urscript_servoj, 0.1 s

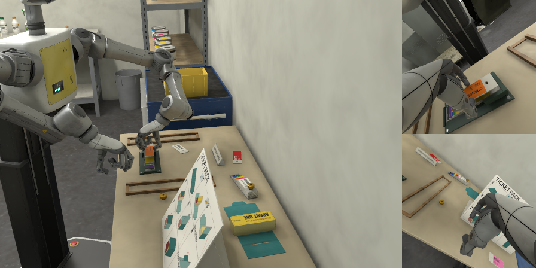R joints 85 96 -127 139 8 -32 87, 474 -329 192, 2 -1 -100, 94 35 2, 28, tips 15 20 122, 17 82 123, 7 47 80, -11 43 71. L joints 59 45 -85 90 -70 76 70, 421 123 53, -2 1 -100, 93 37 -2, 19, tips 16 -26 123, 18 -74 124, 7 -49 68, -11 -47 60. Torso joints 843. Base. Camera 1030 -1451 856, -21 89 -40, 98 22 -2
servoj([1.4867, 1.6759, -2.2225, 2.4192, 0.1440, -0.5541, 1.5111]) # right
rq_move(186) # right
set_thumb([0.015, 0.020, 0.122]) # right
set_index([0.017, 0.082, 0.123]) # right
set_middle([0.007, 0.047, 0.080]) # right
set_ring([-0.011, 0.043, 0.071]) # right
servoj([1.0377, 0.7799, -1.4853, 1.5704, -1.2252, 1.3221, 1.2189]) # left
rq_move(207) # left
set_thumb([0.016, -0.026, 0.123]) # left
set_index([0.018, -0.074, 0.124]) # left
set_middle([0.007, -0.049, 0.068]) # left
set_ring([-0.011, -0.047, 0.060]) # left
set_torso([0.843])
set_base([0.000, 0.000, 0.0000])

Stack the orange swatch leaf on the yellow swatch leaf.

set_thumb([0.014, 0.020, 0.122]) # right
set_ring([-0.010, 0.043, 0.071]) # right
servoj([1.0302, 0.7870, -1.4787, 1.5726, -1.2194, 1.3173, 1.2068]) # left
rq_move(245) # left
set_thumb([0.017, -0.037, 0.120]) # left
set_index([0.019, -0.064, 0.120]) # left
set_middle([0.007, -0.049, 0.069]) # left
set_base([0.000, 0.000, 0.0001])
